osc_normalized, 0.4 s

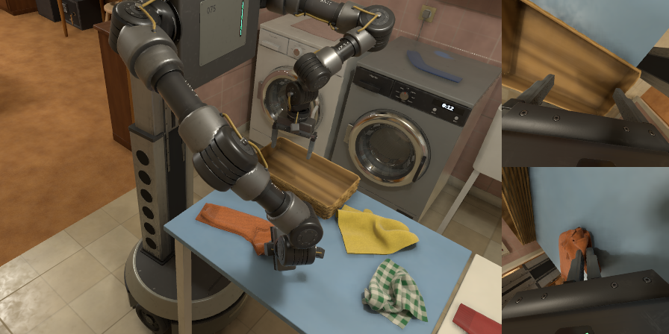R 467 -187 25, -48 48 -73, 52 -52 -68, 7. L 340 109 133, 0 0 -100, -99 -17 0, 110. Base. Camera 769 -894 903, -39 68 -62, 83 55 9

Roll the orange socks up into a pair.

[-0.055, 0.028, 0.243, -0.495, -0.488, -0.003, 0.87, 0.000, 0.000, 0.000, 0.000, 0.000, 0.000, -1.00, 0.000, 0.000, 0.000]
